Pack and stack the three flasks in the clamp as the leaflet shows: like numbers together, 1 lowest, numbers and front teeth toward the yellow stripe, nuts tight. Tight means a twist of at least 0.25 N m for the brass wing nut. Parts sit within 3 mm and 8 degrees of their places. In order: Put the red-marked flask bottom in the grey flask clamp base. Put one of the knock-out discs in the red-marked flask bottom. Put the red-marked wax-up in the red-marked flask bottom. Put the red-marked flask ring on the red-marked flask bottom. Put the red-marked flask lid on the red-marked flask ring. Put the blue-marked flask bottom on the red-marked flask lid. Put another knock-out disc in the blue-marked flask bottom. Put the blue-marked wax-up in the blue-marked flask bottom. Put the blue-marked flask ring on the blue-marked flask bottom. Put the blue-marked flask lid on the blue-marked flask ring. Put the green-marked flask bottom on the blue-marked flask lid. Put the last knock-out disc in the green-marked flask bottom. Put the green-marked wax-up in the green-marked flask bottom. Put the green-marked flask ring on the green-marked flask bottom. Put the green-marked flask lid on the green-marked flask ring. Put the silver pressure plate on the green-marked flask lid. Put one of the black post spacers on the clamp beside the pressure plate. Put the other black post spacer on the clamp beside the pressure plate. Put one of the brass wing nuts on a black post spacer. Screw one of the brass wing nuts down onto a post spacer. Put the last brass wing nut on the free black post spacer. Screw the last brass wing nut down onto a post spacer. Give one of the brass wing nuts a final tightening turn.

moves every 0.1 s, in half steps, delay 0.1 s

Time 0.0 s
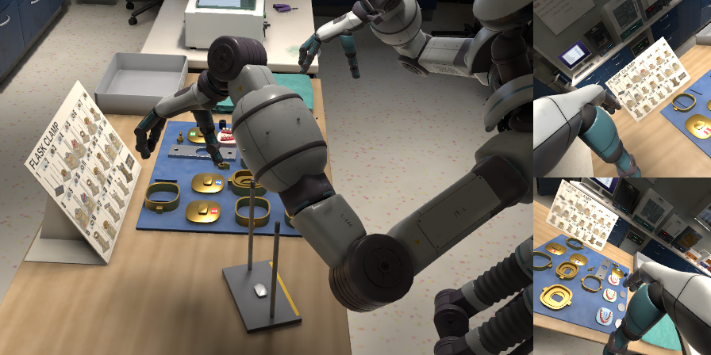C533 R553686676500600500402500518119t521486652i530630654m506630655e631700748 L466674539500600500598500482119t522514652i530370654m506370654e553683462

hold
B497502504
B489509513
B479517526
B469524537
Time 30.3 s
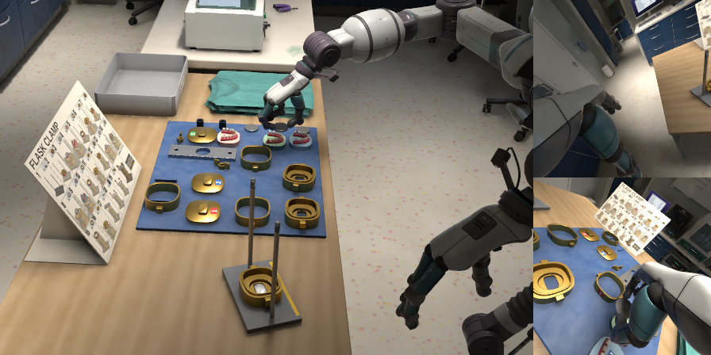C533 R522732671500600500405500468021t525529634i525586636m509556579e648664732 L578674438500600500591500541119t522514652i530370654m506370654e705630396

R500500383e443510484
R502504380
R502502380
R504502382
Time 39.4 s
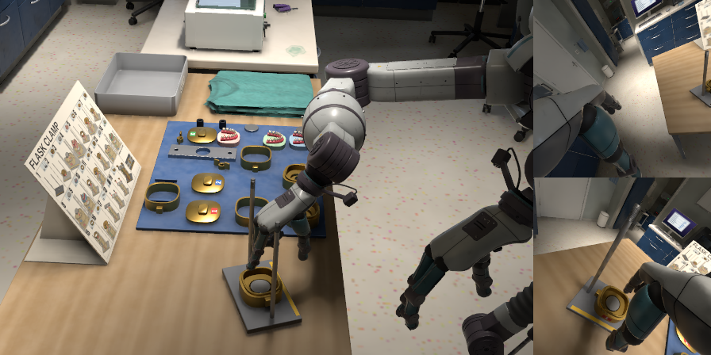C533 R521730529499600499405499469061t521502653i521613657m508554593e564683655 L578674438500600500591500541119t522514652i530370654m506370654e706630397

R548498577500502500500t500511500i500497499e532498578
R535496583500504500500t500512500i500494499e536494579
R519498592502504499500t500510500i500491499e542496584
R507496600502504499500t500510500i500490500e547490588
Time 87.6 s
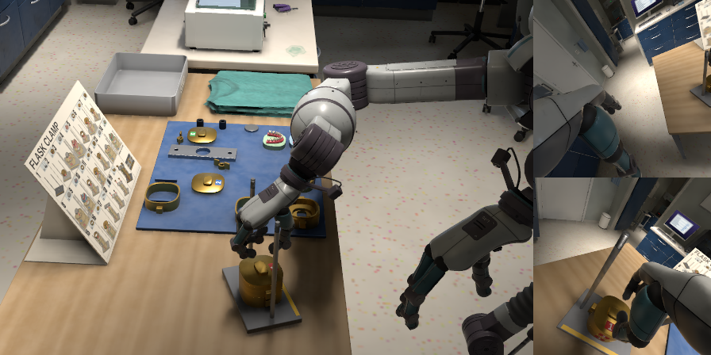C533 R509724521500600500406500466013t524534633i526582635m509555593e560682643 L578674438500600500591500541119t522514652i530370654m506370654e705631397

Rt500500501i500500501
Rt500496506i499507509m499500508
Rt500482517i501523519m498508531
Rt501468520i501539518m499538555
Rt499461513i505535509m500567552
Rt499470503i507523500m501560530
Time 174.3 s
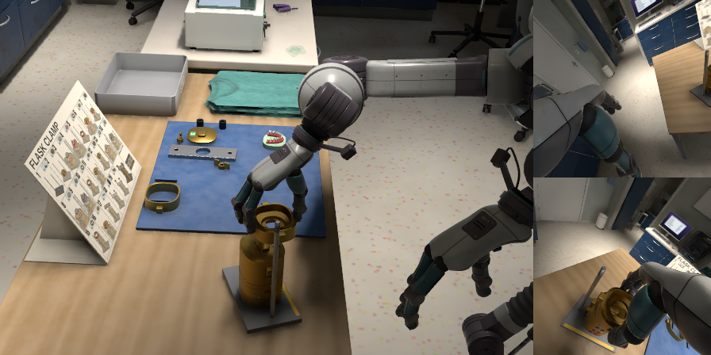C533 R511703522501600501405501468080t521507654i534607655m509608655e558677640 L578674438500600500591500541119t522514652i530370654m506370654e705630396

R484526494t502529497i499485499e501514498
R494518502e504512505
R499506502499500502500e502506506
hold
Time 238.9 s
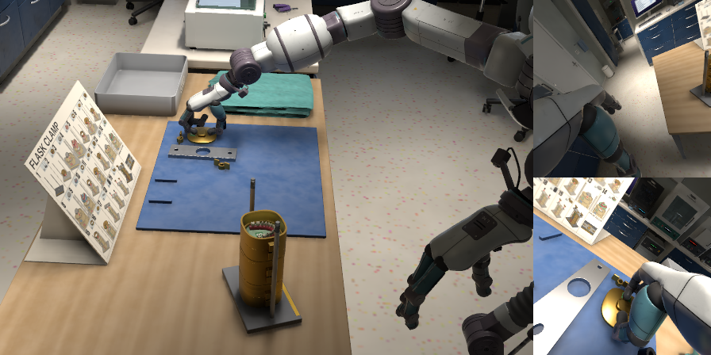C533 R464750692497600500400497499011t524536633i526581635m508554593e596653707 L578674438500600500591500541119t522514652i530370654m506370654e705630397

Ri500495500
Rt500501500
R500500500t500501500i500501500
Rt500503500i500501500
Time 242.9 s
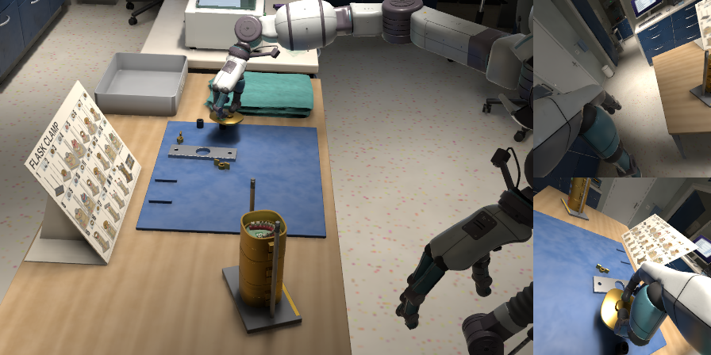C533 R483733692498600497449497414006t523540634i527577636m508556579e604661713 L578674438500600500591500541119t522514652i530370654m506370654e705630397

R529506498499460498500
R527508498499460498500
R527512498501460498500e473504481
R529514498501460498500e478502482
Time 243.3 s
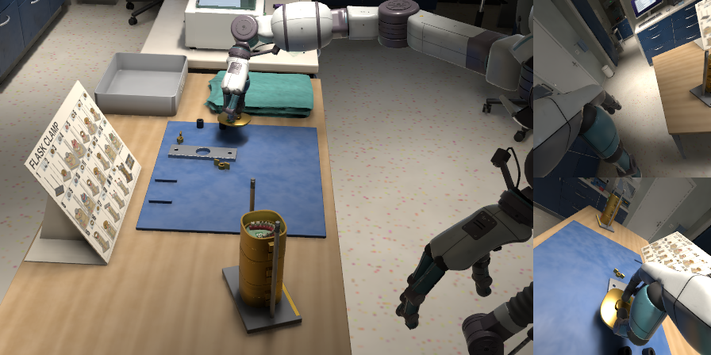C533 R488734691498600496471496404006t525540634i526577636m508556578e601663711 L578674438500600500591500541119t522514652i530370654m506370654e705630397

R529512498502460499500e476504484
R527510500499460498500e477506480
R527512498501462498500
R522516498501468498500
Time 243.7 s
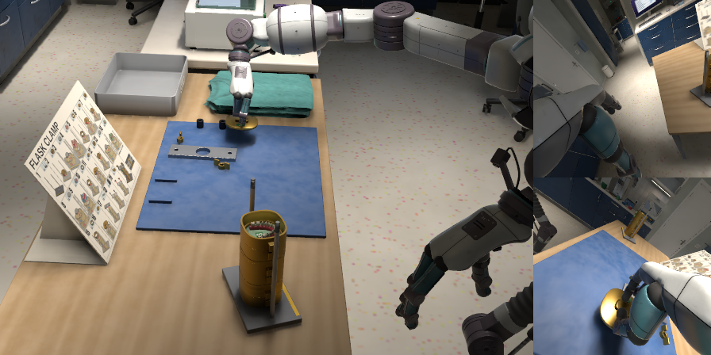C533 R495736691499600496503496400006t526540634i526578636m508556578e597664707 L578674438500600500591500541119t522514652i530370654m506370654e705630397

R518522497501474498500
R512530498501482498500
R508536500502488499500
R506532500500492500500
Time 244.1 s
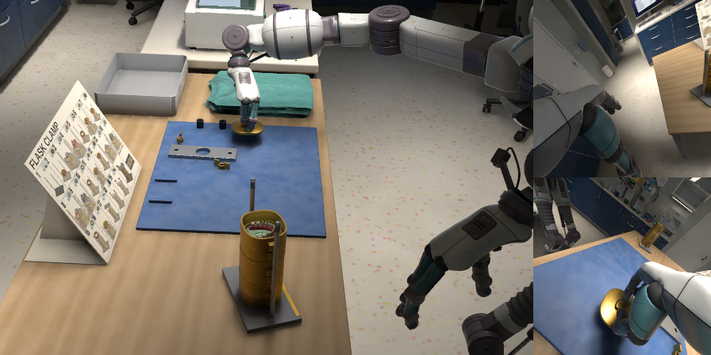C533 R498741691500600496518496402006t526540634i526578636m508556578e595666705 L578674438500600500591500541119t522514652i530370654m506370654e705630397

R502522499
R500510500
hold
hold
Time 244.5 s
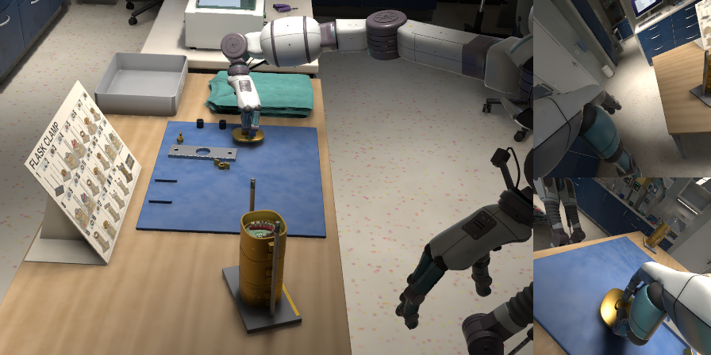C533 R498746691501600496522496402006t526540634i526578636m508556578e594669704 L578674438500600500591500541119t522514652i530370654m506370654e705630397

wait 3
R502500499t501517491i503485492
R502504499
R500508500
R500506500
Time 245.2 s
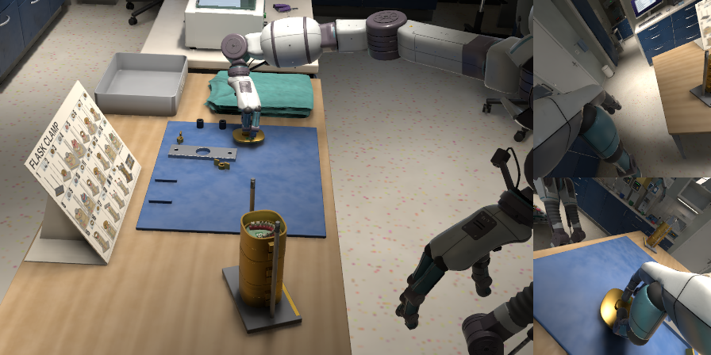C533 R499747691501600497522496402006t525540634i527578636m508556578e594670704 L578674438500600500591500541119t522514652i530370654m506370654e705630397

R499506498
R499506498
R500506500e495496497
R500506500
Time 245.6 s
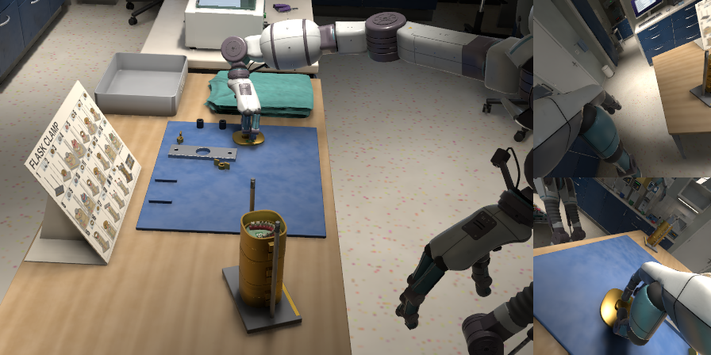C533 R498749691501600496522496402006t525540634i527578637m508556578e593670703 L578674438500600500591500541119t522514652i530370654m506370654e705630397

R500498500
hold
hold
hold
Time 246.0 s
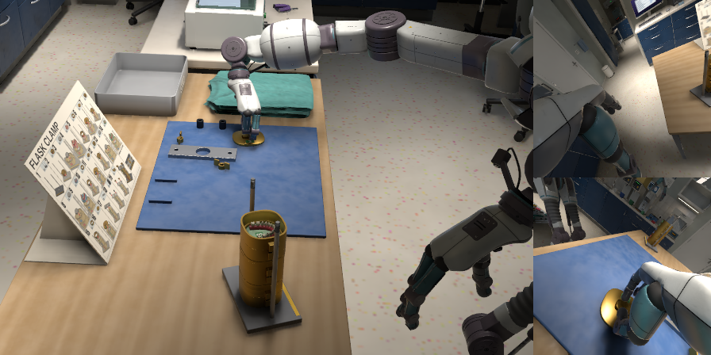C533 R498749691501600497522496402006t525540634i527578637m508556578e593669703 L578674438500600500591500541119t522514652i530370654m506370654e705630397

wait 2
Rt500509496i501491496e500508500
R500500500t500501500i500499500
Rt500499500i500501500
hold
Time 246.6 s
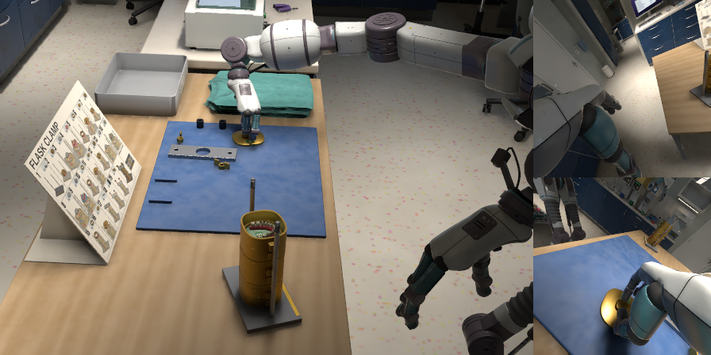C533 R498749691501600496522496402006t525540634i527578637m508556578e593671703 L578674438500600500591500541119t522514652i530370654m506370654e705630397

Rt500498500i500502500
Rt500496500i500503500m500499504
Rt500494500i499505499m500498508
Ri499503499m500498509
Rm500499509
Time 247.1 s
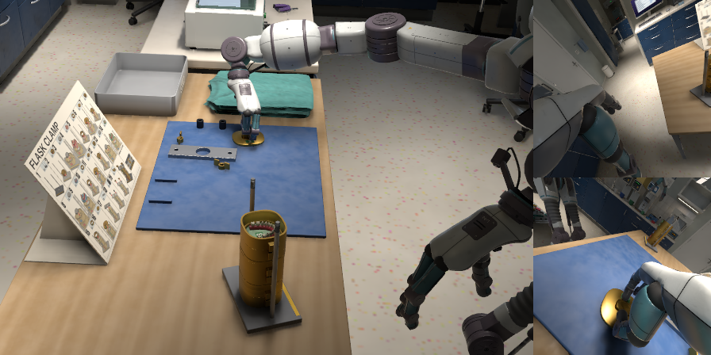C533 R498749691500600496522496402013t525535634i526583636m508554585e593671703 L578674438500600500591500541119t522514652i530370654m506370654e705630397

Rt499499499m500501507
R500488500m500501505
R502466499502500499500
R502448499
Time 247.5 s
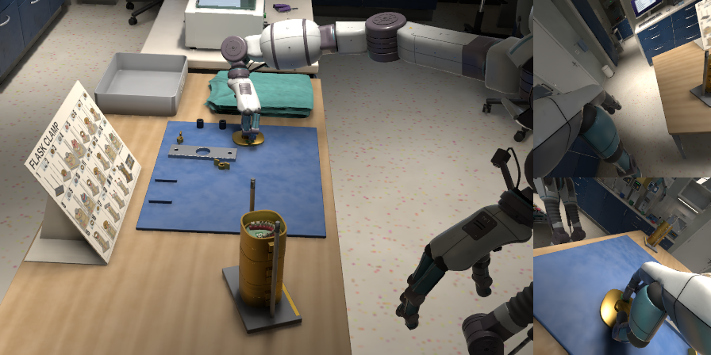C533 R498746691501600497522497402014t524534633i526583636m508554592e594669704 L578674438500600500591500541119t522514652i530370654m506370654e705630397

R502444499504500501500
R502458499506500500500
R499478498
hold
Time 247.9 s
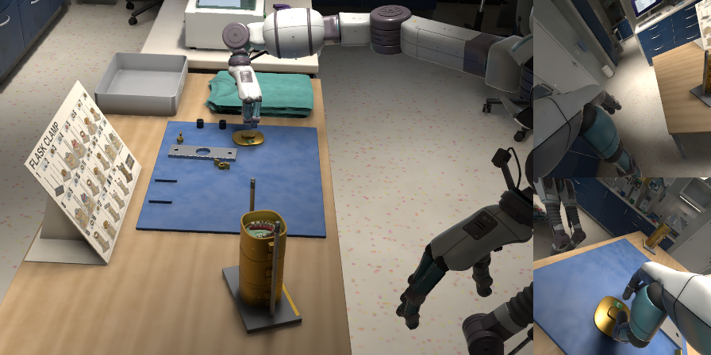C533 R499738691500600500522500402014t524534633i526583636m508554592e596666706 L578674438500600500591500541119t522514652i530370654m506370654e705630397

hold
hold
R500492500500508500500t500498500i499502499
R500486500500516500500e519488515
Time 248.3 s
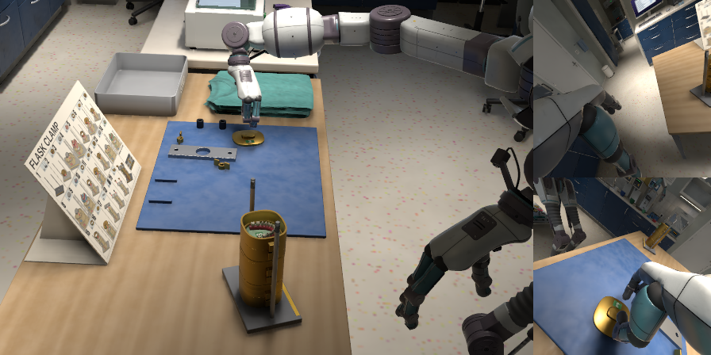C533 R498737691500600500520500402015t524533633i526583636m508554593e596665706 L578674438500600500591500541119t522514652i530370654m506370654e705630397

R501486502500526500500i500502500e528486523
R501492502498534501500e534492530
R501494502498538501500e543496533
R501498502498540501500
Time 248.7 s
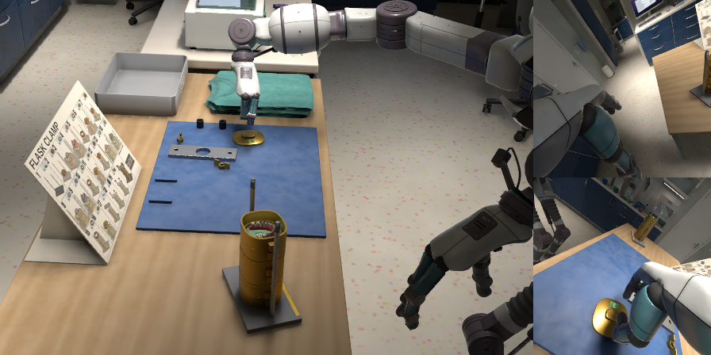C533 R499735691501600500498500400017t524532633i526585635m508554593e602663711 L578674438500600500591500541119t522514652i530370654m506370654e705631397

R498498501499540502500
R500500500499540502500
R501500502498538501500
R501498502498538501500e543490525
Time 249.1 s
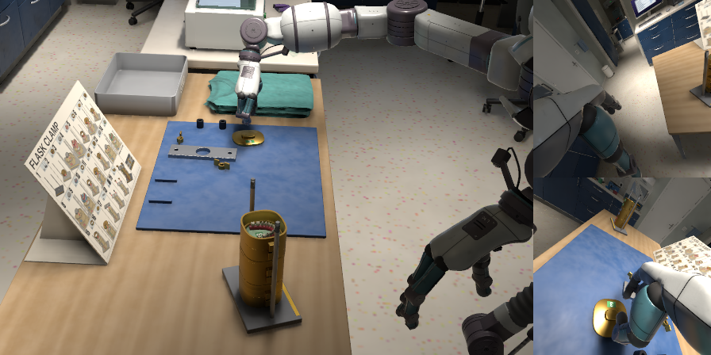C533 R498735691501600500470500404017t524532633i526585635m508554593e611663717 L578674438500600500591500541119t522514652i530370654m506370654e705631397

R500498500499538502500
R500498500499540502500
R502500499498540501500
R501498502499540502500
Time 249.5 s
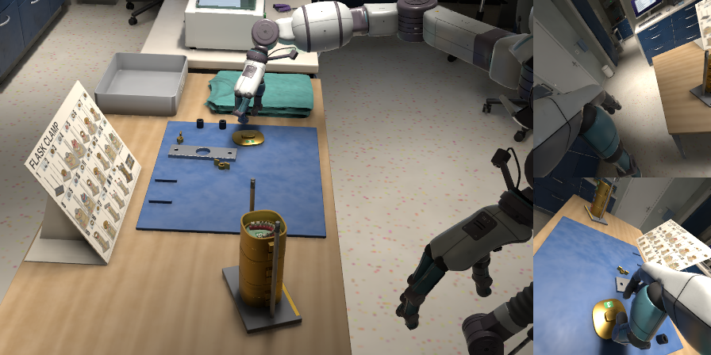C533 R498735691500600499448500414017t524532633i526585635m508554593e617661721 L578674438500600500591500541119t522514652i530370654m506370654e705630397

R501496502501538502500
R500496500501538502500e532486516
R500498500499538502500
R500500500498538501500
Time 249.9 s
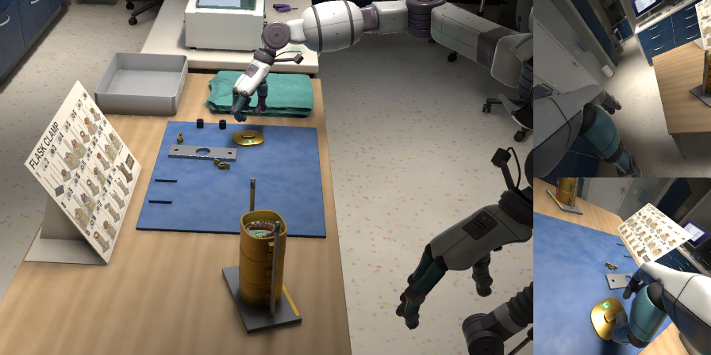C533 R498734691499600499424499435017t524532633i526585635m508554593e625659725 L578674438500600500591500541119t522514652i530370654m506370654e706630397

R501502502500540500500
R500500500501540502500
R500500500501538502500
R500498500501538502500
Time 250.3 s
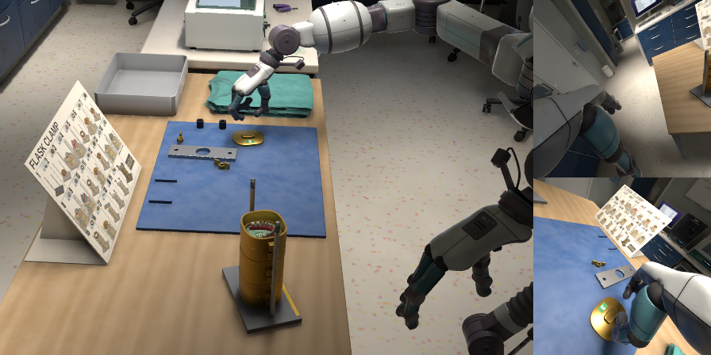C533 R498735691499600499409499458017t524532633i526585635m508554593e630658727 L578674438500600500591500541119t522514652i530370654m506370654e705630397

R500498500500538500500e512486505
R500498500500540500500
R500498500500540500500
R500498500501538502500
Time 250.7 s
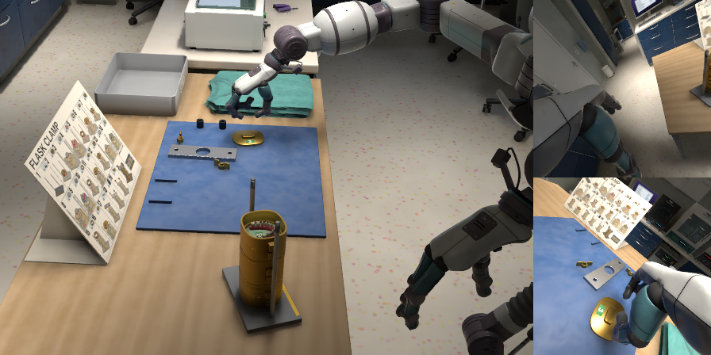C533 R498734691499600499402499481017t524532633i526585635m508554593e631656728 L578674438500600500591500541119t522514652i530370654m506370654e705631397

R500500500501538502500
R500498500502540499500
R500498500502540499500
R500498500500538500500
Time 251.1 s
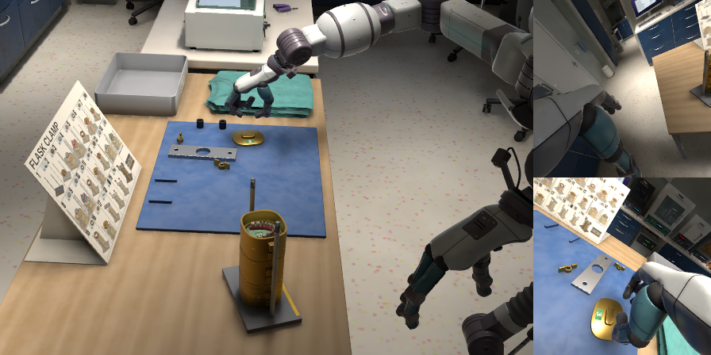C533 R498734691498600500400498509017t524532633i526585635m508554593e631656728 L578674438500600500591500541119t522514652i530370654m506370654e705631397

R499500498500538500500e488494495
R499498498501540502500
R499498498502540501500
R500504500502538499500
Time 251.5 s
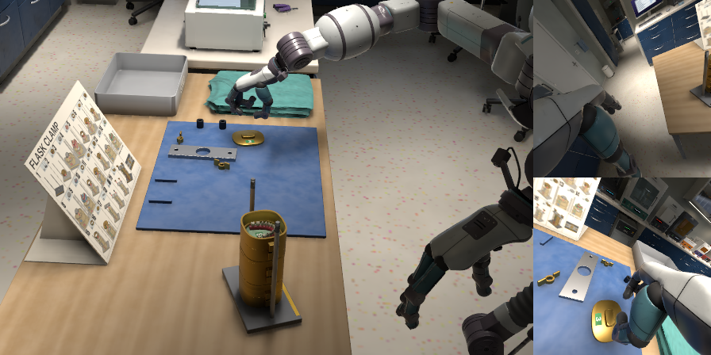C533 R498733691497600500408497539017t524532633i526585635m508554593e628655726 L578674438500600500591500541119t522514652i530370654m506370654e705630397

R499502498502538499500
R499502498502538499500
R499500498500538500500e464494484
R500500500499540498500
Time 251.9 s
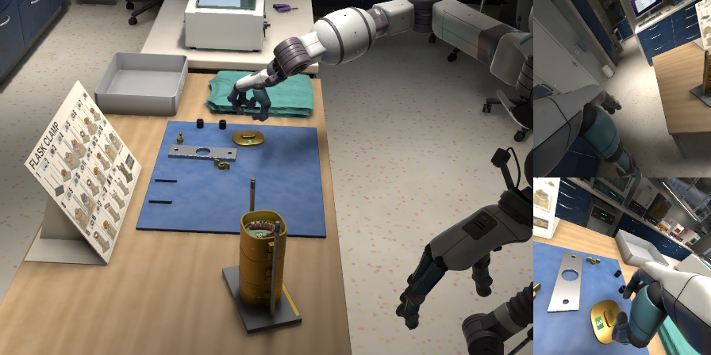C533 R498734691497600501420497560017t524532633i526585635m508554593e624655725 L578674438500600500591500541119t522514652i530370654m506370654e705630397

R499498498501540498500
R499498498501538498500
R499500498502538499500
R499498498502538499500
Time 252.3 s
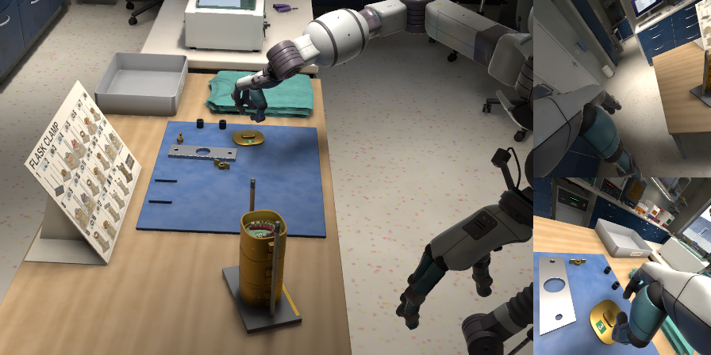C533 R498733691498600502439497579017t524532633i526585635m508554593e617655721 L578674438500600500591500541119t522514652i530370654m506370654e705631397

R499498496501538498500e459490475
R499502498501538498500
R499510498501536498500
R502526499501532498500
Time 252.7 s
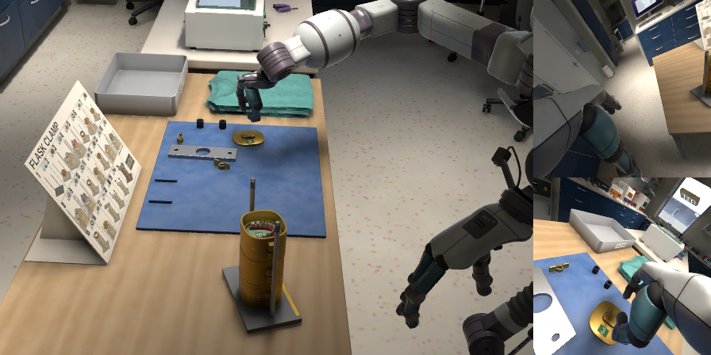C533 R498733691498600503463497593017t524532633i526585635m508554593e610653717 L578674438500600500591500541119t522514652i530370654m506370654e706629396

R498526501500522500500
R500528500500512500500
R500520500
hold
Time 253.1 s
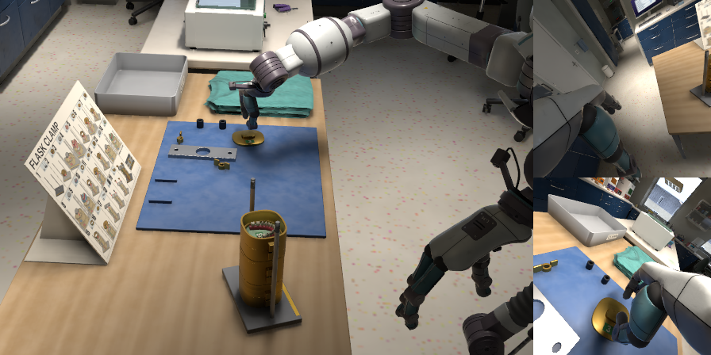C533 R498739691499600503476497597017t524532633i526585635m508554593e605657713 L578674438500600500591500541119t522514652i530370654m506370654e705630396

hold
hold
R499514496500502500500
R498528494500504500500
R498540494499504498500e484508490
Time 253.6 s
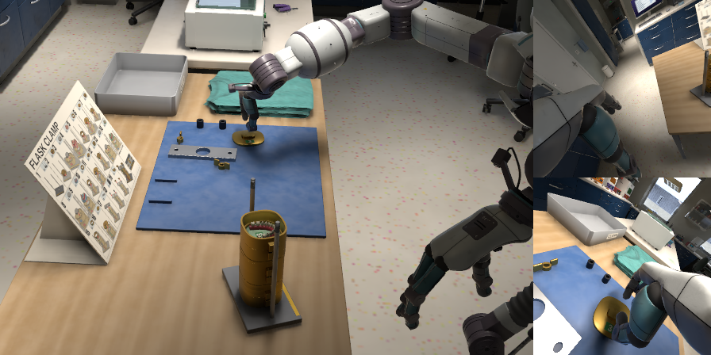C533 R498741691499600503477497597017t524532633i526585635m508554593e605657713 L578674438500600500591500541119t522514652i530370654m506370654e705630396

R497540497
R499534498500502500500
R500526500
R502516499
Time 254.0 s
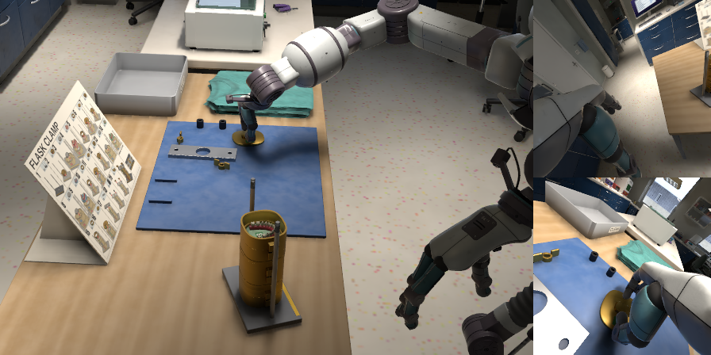C533 R498749690499600503479497598017t524532633i526585635m508554593e602660711 L578674438500600500591500541119t522514652i530370654m506370654e705630397

hold
hold
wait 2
R500502500
R500504500
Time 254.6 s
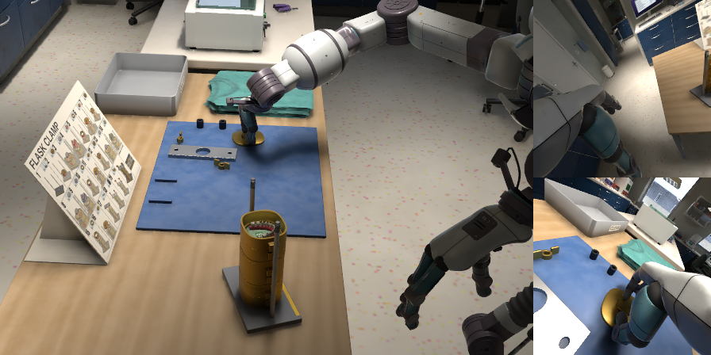C533 R498750690499600503479497598017t524532633i526585635m508554593e602660711 L578674438500600500591500541119t522514652i530370654m506370654e705630397

hold
R500502500
R500502500
hold
R500502500
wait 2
R500498500t500503501i500496500
R500494500t500504501i500495500
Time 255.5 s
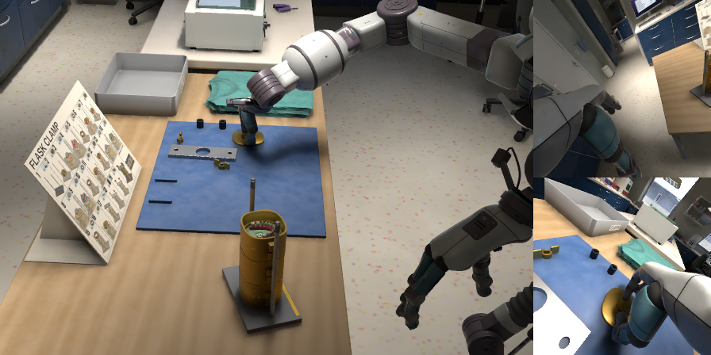C533 R498750690499600503479497598017t524532633i526585635m508554593e602660711 L578674438500600500591500541119t522514652i530370654m506370654e705630397

Rt500504500i500495500
R500496500t500503500i501495500
Ri501495500
Rt500502500i501495500
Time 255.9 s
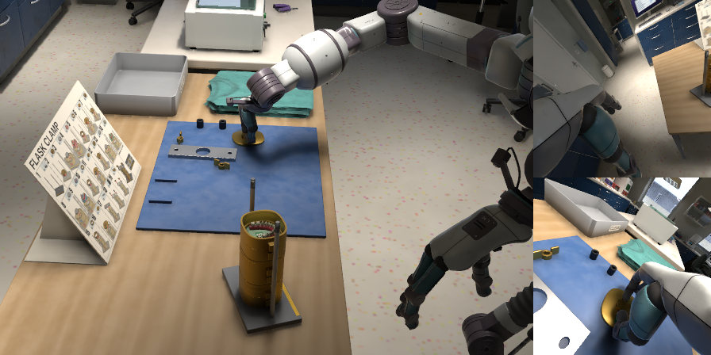C533 R498749690499600503479497598010t524536633i526579635m508554593e602660711 L578674438500600500591500541119t522514652i530370654m506370654e705630397

Rt500502500i500500499
Rt500503500i500501500
Rt500498500i500499500
Rt501504498i501493498m500500499
Rt501510495i502487494m500499496
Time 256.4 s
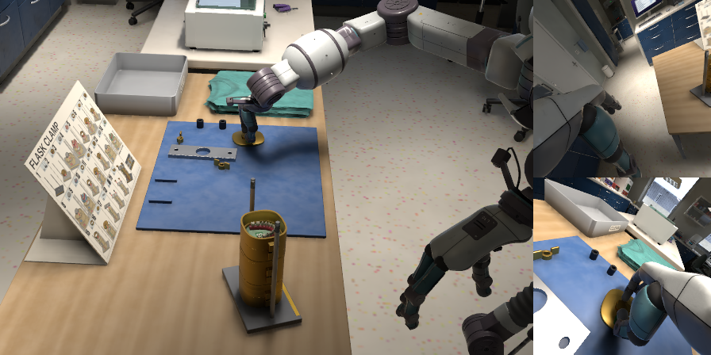C533 R498749690499600503479497598007t524538634i527577636m508554593e602660711 L578674438500600500591500541119t522514652i530370654m506370654e705630397

Rt502515493i503484492
Rm500500496
R500498500t502516493i503483492m500500496
Rm500500496
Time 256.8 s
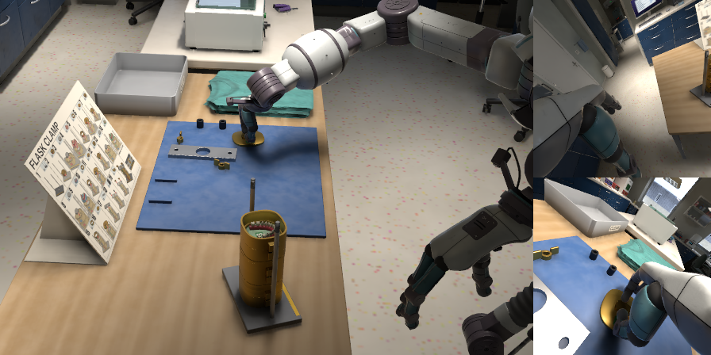C533 R498749690499600503479497598006t525538633i527576636m508554588e602660711 L578674438500600500591500541119t522514652i530370654m506370654e705630397

R498496501m500500496
R500496500m500500496
R500494500
Rm500500496
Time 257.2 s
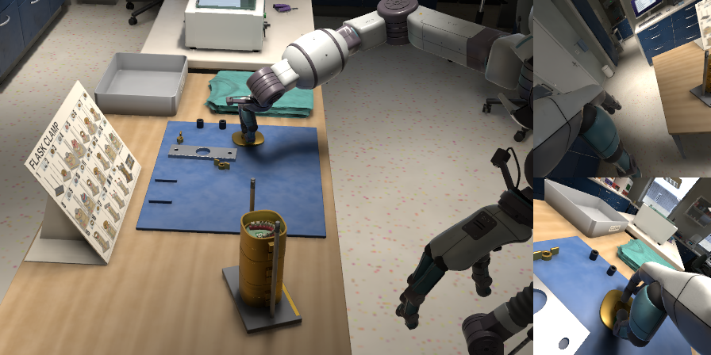C533 R498749690499600503479497598006t524538634i527575636m509554583e602660711 L578674438500600500591500541119t522514652i530370654m506370654e705630397

hold
hold
R500494500m500502498
R499488498
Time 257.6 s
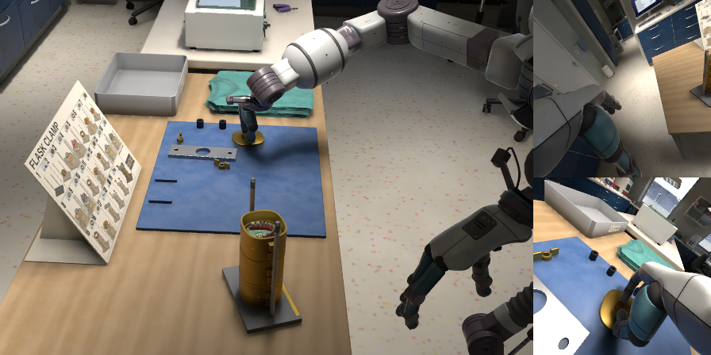C533 R498748690499600503479497598006t524538634i527575636m509554579e602660711 L578674438500600500591500541119t522514652i530370654m506370654e705630397

R501480498
R502470493500498500500
R506456484500494500500
R507444469500490500500
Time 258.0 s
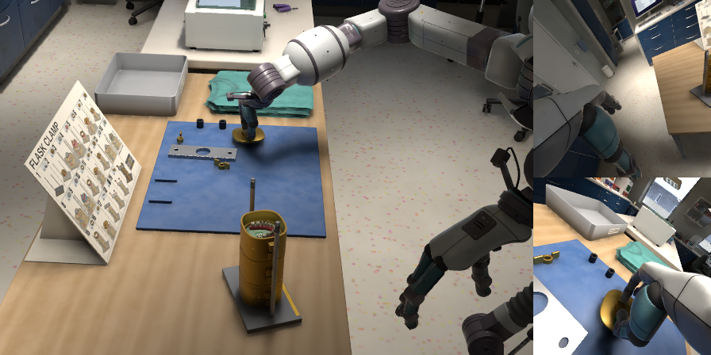C533 R498744689499600503478497598007t524538634i527575636m508556578e603659712 L578674438500600500591500541119t522514652i530370654m506370654e705630397

R511442447500484500500e502472501
R514446423502478499500
R517450405500474500500
R522458398499472498500
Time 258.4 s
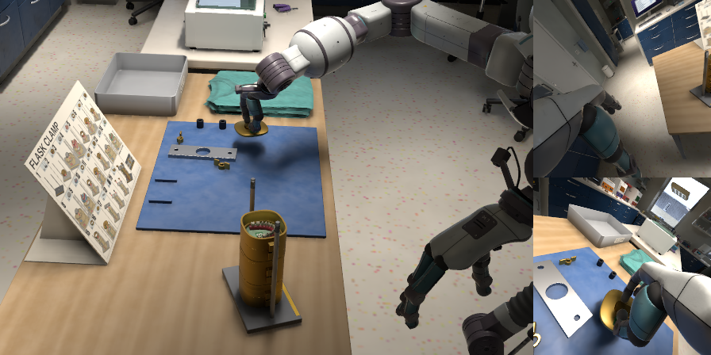C533 R501732675498600504464496593007t524538634i527575636m509556578e604654712 L578674438500600500591500541119t522514652i530370654m506370654e705630396

R521458396499470498500e486482489
R520460394499470498500e486478489
R522460393500470500500e483478486
R520458394498470501500e480480483
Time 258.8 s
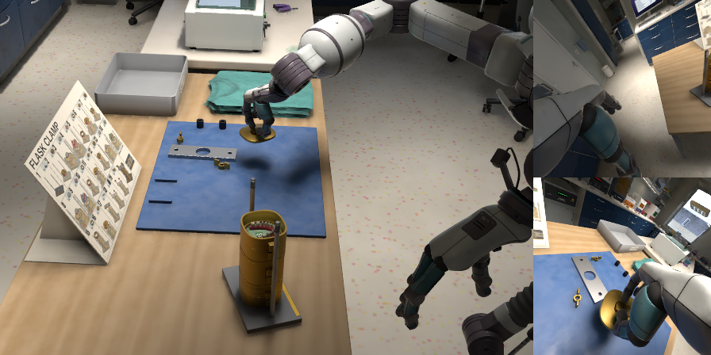C533 R505724653498600503445496583007t524538634i527575636m509556578e601650710 L578674438500600500591500541119t522514652i530370654m506370654e705630396

R522464393499470498500e475482478
R520462394499470498500e472482475
R518462392498470499500e468482470
R520468394498470499500e467482468
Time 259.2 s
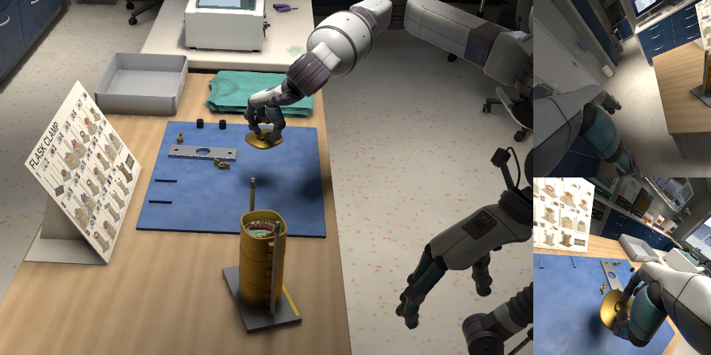C533 R510717631498600503428496570007t524538634i527575636m509556578e595647705 L578674438500600500591500541119t522514652i530370654m506370654e705631396

R518464392498470501500e467478466
R520466392500470500500e464480463
R518470392500472500500e460482456
R517472390499472498500e460484456
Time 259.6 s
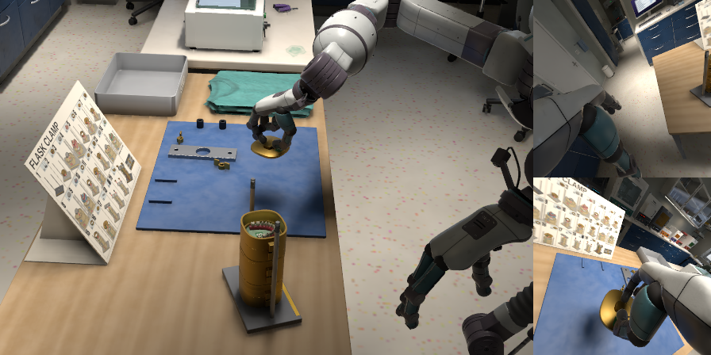C533 R513711612497600502417496555007t524538634i527575636m509556578e590643699 L578674438500600500591500541119t522514652i530370654m506370654e705630396

R513468390498470499500e460480451
R515470389498470499500e459484447
R515470391500470500500e461480447
R513470392500470500500e460478443
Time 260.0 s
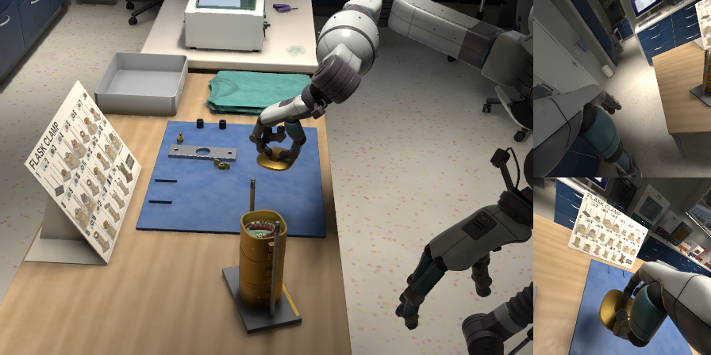C533 R516706590497600502407497537007t524538634i527575636m509556578e581640689 L578674438500600500591500541119t522514652i530370654m506370654e705630396

R513472390498472501500e461480439
R515478389498472501500e462486436
R517476389498474501500e463486432
R517478390498474501500e465488431
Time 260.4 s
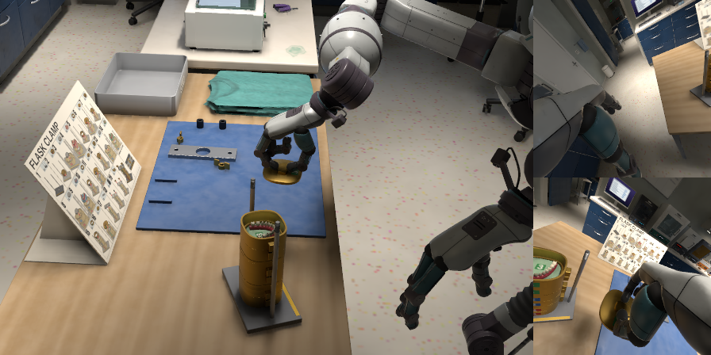C533 R520700564497600501401497515007t524538634i527575636m509556578e571635673 L578674438500600500591500541119t522514652i530370654m506370654e705630396

R515480391500474500500e466490427
R512480394500476500500e469490432
R506482400498476499500e474492433
R498480409498476499500e478494442
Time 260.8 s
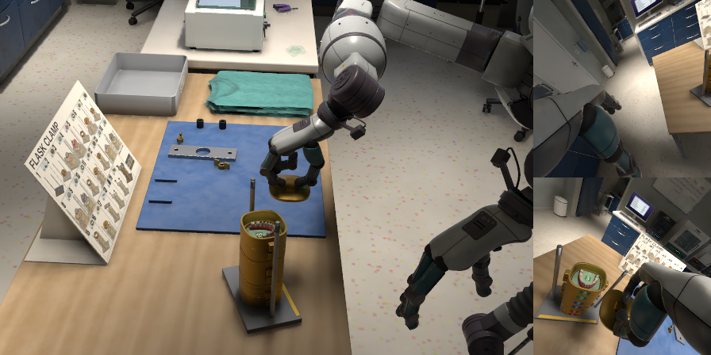C533 R522697545497600501400497500007t524538634i527575636m509556578e566634661 L578674438500600500591500541119t522514652i530370654m506370654e705630396

R482480418498474501500e483496449
R468480428498474501500e485502457
R453486441498474501500e487506464
R443492455498476501500e490510474
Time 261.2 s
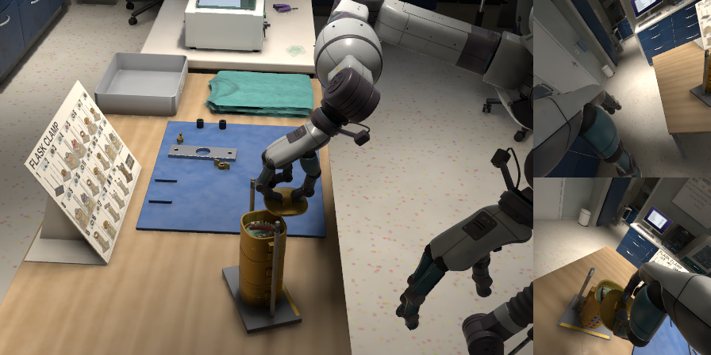C533 R518694528498600500402498482007t524538634i527575636m509556578e562633649 L578674438500600500591500541119t522514652i530370654m506370654e705630396

R448506472498480501500e492514481
R460520485498486501500
R477522494
R490520501
